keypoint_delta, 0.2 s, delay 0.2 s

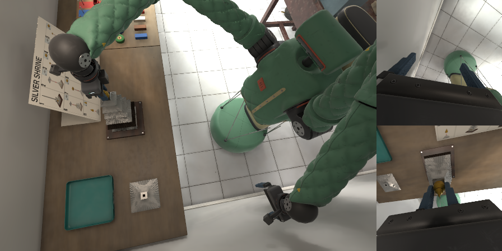R -260 581 299, 0 100 0, -23 0 97, 28. L 393 750 -82, 0 100 0, -38 0 93, 110. Base. Camera 880, 8 95 30, 100 -9 0

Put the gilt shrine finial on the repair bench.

R500500500506499537492500461 L500500500 B500500500
